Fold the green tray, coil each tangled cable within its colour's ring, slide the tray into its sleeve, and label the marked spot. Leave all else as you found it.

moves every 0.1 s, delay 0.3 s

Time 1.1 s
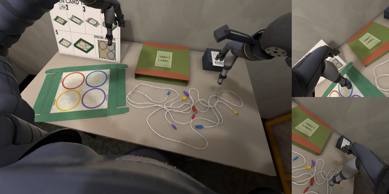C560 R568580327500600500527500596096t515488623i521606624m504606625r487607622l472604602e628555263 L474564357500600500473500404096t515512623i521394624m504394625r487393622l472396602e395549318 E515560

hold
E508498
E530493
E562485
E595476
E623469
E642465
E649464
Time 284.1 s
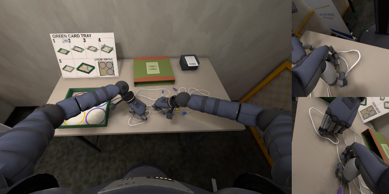C554 R523666342503600499417503556002t518534606i518560608m506543574r490540567l479539560e606590290 L489666333496600501411496546028t516484607i516424607m506457574r490460566l479461559e413597299 E500554

L499502502501468500500
L499502502501469500500i498497502
L499503502500470500500t500501500
Ri499500501 L499503502500469500500
L498503502500467501500
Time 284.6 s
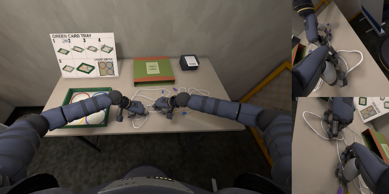C554 R523666342503600499417503556003t518534606i518560608m506543574r490540567l479539560e605590290 L489666333497600500403497478029t516484607i516422608m506457574r490460566l479461559e401600288 E500554

L498503501499465501500
L498503501499461501500
L498503501500456501500
L497503501500453501500e529529478
L497503501500454501500
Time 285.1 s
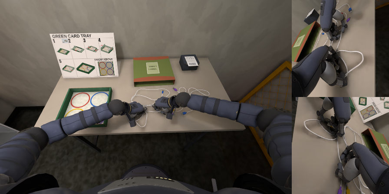C554 R523666342502600499417503556003t518534606i518560608m506543574r490540567l479539560e605590290 L489666333498600498430497428030t516484607i516422608m506457574r490460566l479461559e404610278 E500554

L497502501500459501500i499498501
L499495501t501500500
L500487501499499500500
L500485502500524500500i499500500e477484513
L498490501500543500500i500502499e461472519
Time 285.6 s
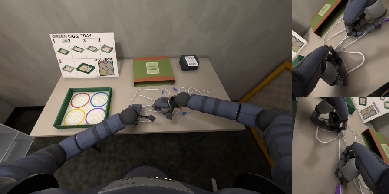C554 R522666342502600499417503556003t518534606i518560608m506543574r490540567l479539560e605590290 L489666333500600497497497400030t516484607i516421608m506457574r490460566l479461559e418622269 E500554

L498495501500551500500t499500500
L499497501499551499500
R501502500 L501498501500547499500
L501499501500542498500
L500500501500539498500
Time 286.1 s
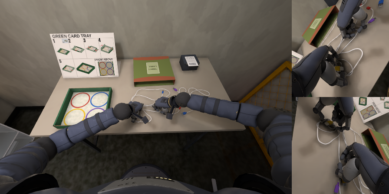C554 R523666342503600499417503556002t518534606i518560608m506543574r490540567l479539560e606590290 L489661333497600497449496414030t516484607i516422608m506457574r490460566l479461559e406612276 E500554

R500502500 L500499501500536498500
L501499501500536498500
L501500500499537499500
L500500500499540499500
L501500500500543499500
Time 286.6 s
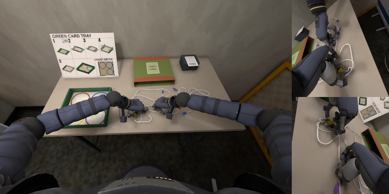C554 R523666342503600499417503556002t518534606i518560608m506543574r490540567l479539560e605590290 L489661333498600500402498480030t516484607i516422608m506457574r490460566l479461559e401597290 E500554

L502500500500548499500
L502500500499552499500
L502500500499554499500
L501501500500553500500
L500502499500548501500
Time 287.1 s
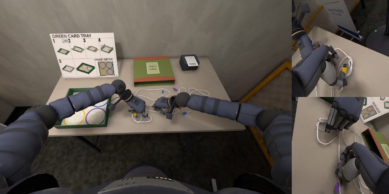C554 R523666342503600499417503556002t518534606i518559608m506543574r490540567l479539560e605590290 L489661333499600501412499548030t516484607i516422608m506457574r490460566l479461559e412595299 E500554

L500503499500539501500
L500502500500523501500e520493507
Ri499502501 L499501500500509500500
hold
L500501500
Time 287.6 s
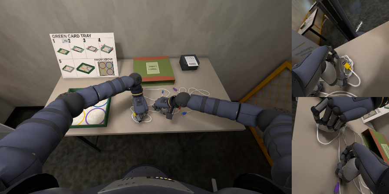C554 R522666342502600499417503556002t518534606i518560608m506543574r490540567l479539560e605590290 L490661333500600500486500599030t516484607i516422608m506457574r490460566l479461559e435591309 E500554

hold
Rt500495500i499506501 L501500501501498501500
Rt499490502i497513501 L503500503502488501500
Ri497514501 L505501507503477501500
Rt500495500i498512501 L506505508504470501500
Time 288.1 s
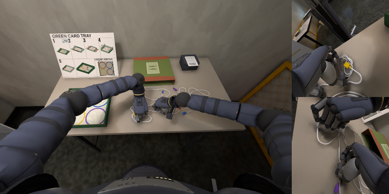C554 R523666342503600499417503556002t518534606i518560607m506543574r490540567l479539560e605590290 L490661333500600500489500599030t516484607i516422608m506457574r490460566l479461559e436590310 E500554

Rt500498499 L508508508504470501500
L505511505502480500500
L502512502501489500500
Ri499502502 L497508499500484500500e485503494
Ri499501502 L493503496500474500500
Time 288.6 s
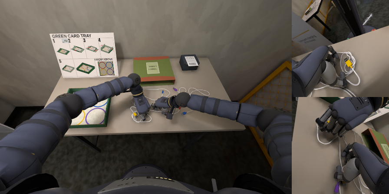C554 R523666341503600499417503556018t517525607i517572607m506543574r490540567l479539560e606590290 L493663336497600505452494587030t516484607i516422608m506457574r490460566l479461559e430593307 E500554

Ri499500502 L490502494500464500500
Rt500501500i499499502 L490503494500459500500
L491503495500459500500t501500500
Ri500499501 L493503496501461500500i500500501
L496502498501463500500
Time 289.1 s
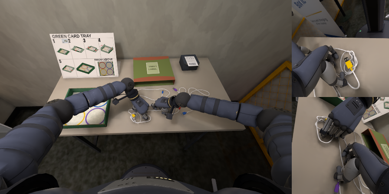C554 R522666342502600499417503555019t517524606i517573607m506543574r490540567l479539560e605590290 L491666335495600504421494561029t515484607i516422607m506457574r490460566l479461559e419596302 E500554

Ri500498501 L497502499500466500500e480501485
L498502500500469500500
Ri500498501 L499502500500470501500
L500502500500470501500
Ri500498500 L501502500500470500500i499498501
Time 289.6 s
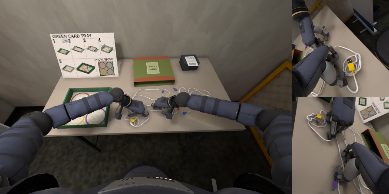C554 R522666342502600499417503556017t517525606i517571608m506543574r490540567l479539560e605590290 L489666334494600500400494496029t516484607i516423607m506457574r490460566l479461559e404598292 E500554

L502502500500469500500
L502502500500467501500
L504502500500463501500i499497502
L505502500500461501500
L506502500500461501500
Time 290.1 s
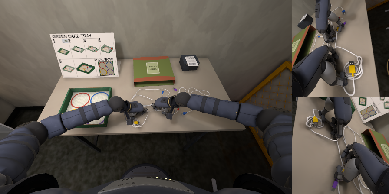C554 R522666342502600499417503556016t517525606i517569608m506543574r490540567l479539560e605590290 L489666333496600496417495444029t516484607i516423607m506457574r490460566l479461559e402604284 E500554

R501502500 L506501500500465501500
L504495500500479501500i499497501
L501487500501491501500i499497501
L494479498504494501500i500500499
Ri499501501 L488477495505492500500i500502499
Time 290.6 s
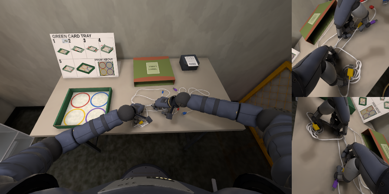C554 R522666342502600499417503556016t517525606i517569608m506543574r490540567l479539560e605590290 L492666333500600494473494404029t516484607i516422608m506457574r490460566l479461559e414618274 E500554

L490485495504493500500
hold
L500500500500500500500
hold
Ri499501501 L500500501
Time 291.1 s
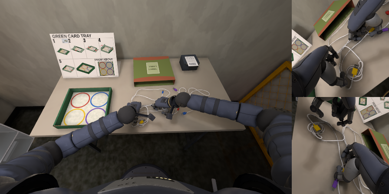C554 R523666342503600499417503556016t517525606i517568608m506543574r490540567l479539560e605590290 L489657332500600500485500401030t516484607i516422608m506457574r490460566l479461559e413618272 E500554

hold
Ri499502501
hold
L501500501
hold
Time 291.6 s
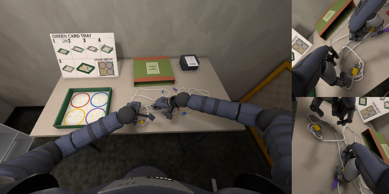C554 R523666342502600499417503556016t517525606i517568608m506543574r490540567l479539560e605590290 L489657332500600500485500401029t516484607i516422608m506457574r490460566l479461559e412618272 E500554

hold
hold
R501493500500500501500t500505500i500496501 Lt501492500i501508500
R502483500501500502500 Lt501488500i501511500
R510469498503498504500i501495499 Li501511500
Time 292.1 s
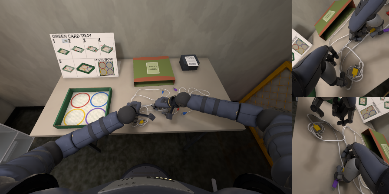C554 R522666342502600499417503556016t517525606i517569607m506543574r490540567l479539560e605590290 L489657332500600500485500401029t516484607i516422608m506457574r490460566l479461559e413618272 E500554

R520460495503497505500t500500499i500498499r500500499l500500499 Lt501493500i501505500
R532459492503496505500t501501499i501496498m500500498r500500497l500500498 Lt499505499i500501499
R541464490502494505500t500498500i500499500m500500501r500501500l500501500 Lt499503498i500503498m500500498r500500497l500500498
R546468489502494504500t500501500i500497499m500501500r500501500l500501500 Lt500500499i500501500m500500501r500499500l500501500
R546470489502495504500t500501501i500501501m500500501r500500501l500500501 Ll500500501
